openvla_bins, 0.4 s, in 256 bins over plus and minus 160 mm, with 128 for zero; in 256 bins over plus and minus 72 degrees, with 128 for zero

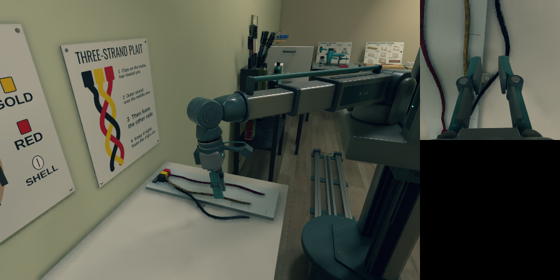R 26 139 668, 17 91 39, -23 42 -88, 22. Base. Camera 1271, -2 -90 -43

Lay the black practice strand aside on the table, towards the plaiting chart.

140 153 122 128 107 129 59 128 128 128
